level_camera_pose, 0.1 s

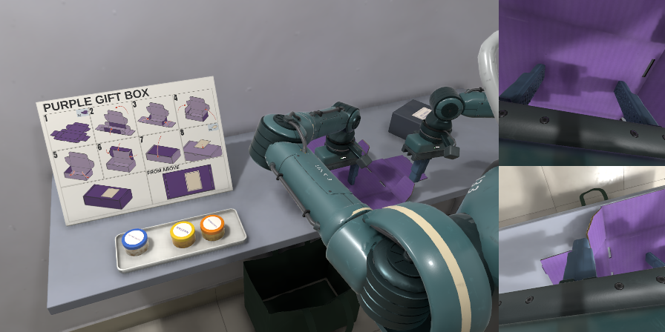R 413 674 801, -11 99 -4, -93 -12 -34, 0. L 212 714 820, 0 100 1, -94 0 -34, 99. Base. Camera 1569, -1 62 78, 100 1 0
R603669450489599496407488466000 L553679455500600501406500466099 B500500500

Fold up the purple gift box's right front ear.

R595669447476597491409474467000 L553681455501600501406501466100
